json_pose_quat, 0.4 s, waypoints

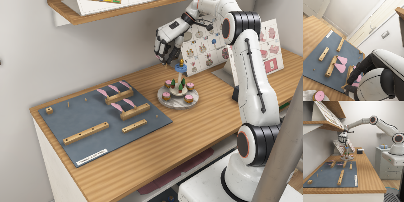R 704 -177 227, 12 6 -99, 18 98 8, 0, tips 30 57 176, 31 81 177, 9 62 106, -14 57 93, -31 55 85. Base. Camera -215 617 898, 63 -49 -60, -59 -80 4
{"arm": {"position": [0.704, -0.177, 0.227], "rotation": [0.056, 0.091, 0.994, 0.033], "gripper": 0.000, "thumb": [0.030, 0.057, 0.176], "index": [0.031, 0.081, 0.177], "middle": [0.009, 0.062, 0.106], "ring": [-0.014, 0.057, 0.093], "little": [-0.031, 0.055, 0.085]}, "base": [0.000, 0.000, 0.000]}

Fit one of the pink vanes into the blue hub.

{"arm": {"position": [0.706, -0.242, 0.258], "rotation": [0.069, 0.184, 0.980, 0.035], "thumb": [0.031, 0.063, 0.174], "index": [0.031, 0.076, 0.175], "little": [-0.030, 0.055, 0.085]}}
